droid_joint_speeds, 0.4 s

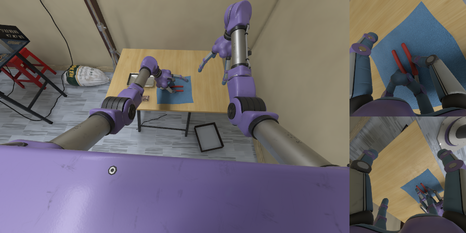R joints 50 -5 63 117 148 22, 726 -208 240, 0 0 -100, -18 98 0, 195, tips 0 -110 179, 109 0 179, 0 109 179, -109 0 179. L joints 46 -5 31 53 -83 33, 747 57 21, 13 -52 -84, -97 -25 0, 46, tips 0 28 183, 110 0 179, 0 -37 182, 26 0 113. Camera 85 4 791, 48 3 -88, 7 -100 0

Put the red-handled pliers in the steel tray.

[0.00, 0.00, 0.01, -0.01, 0.01, -0.01, 0.00, 0.000, 0.000, 0.000, 0.000, 0.000, 0.000, 0.000, 0.000, 0.000, 0.000, 0.000, 0.000, -0.13, 0.00, 0.43, 0.07, -0.32, 0.30, 0.84, 0.000, 0.000, 0.000, 0.000, 0.000, 0.000, 0.000, 0.000, 0.000, 0.000, 0.000, 0.000]
